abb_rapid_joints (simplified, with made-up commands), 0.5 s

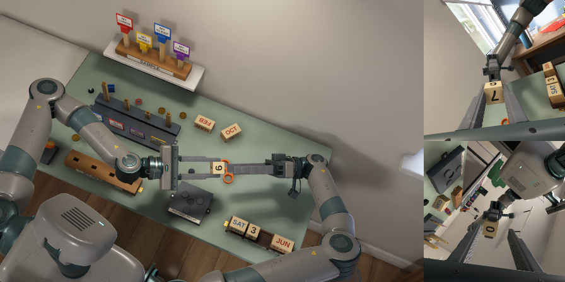R joints 92 53 -116 82 9 93 -54, 519 -229 973, -48 87 9, -40 -31 86, 60. L joints 79 22 -95 135 -2 -52 55, 499 -176 973, 48 -86 -15, -81 -37 -45, 35. Torso joints 580. Base. Camera -94 -286 2269, 46 11 -88, 39 -92 9
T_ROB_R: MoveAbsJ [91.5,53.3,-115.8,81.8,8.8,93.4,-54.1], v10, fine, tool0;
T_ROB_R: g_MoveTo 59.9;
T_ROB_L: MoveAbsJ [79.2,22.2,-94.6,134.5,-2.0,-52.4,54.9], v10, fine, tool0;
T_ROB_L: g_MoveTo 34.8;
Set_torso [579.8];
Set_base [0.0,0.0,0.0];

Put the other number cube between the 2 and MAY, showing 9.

T_ROB_L: MoveAbsJ [77.1,21.7,-94.4,134.9,-7.0,-52.9,53.7], v20, fine, tool0;
T_ROB_L: g_MoveTo 25.0;
Set_base [-0.2,-0.1,0.0];
